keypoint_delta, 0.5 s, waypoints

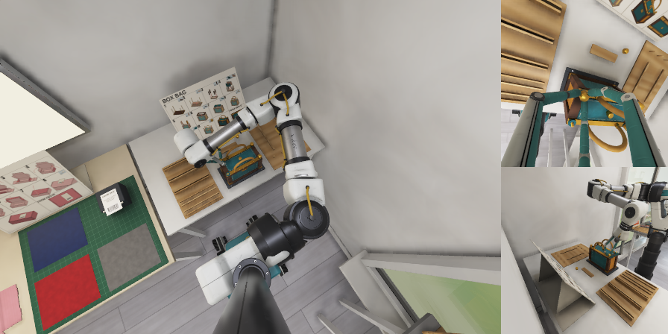R -149 961 406, 27 95 16, 90 -30 31, 16, tips 0 -15 200, 12 7 199, -12 7 199. Base. Camera 1110, 0 93 36, 100 0 0

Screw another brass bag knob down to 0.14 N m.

R500500500516492522485508475t500505499i492497497m505497498 B500500500
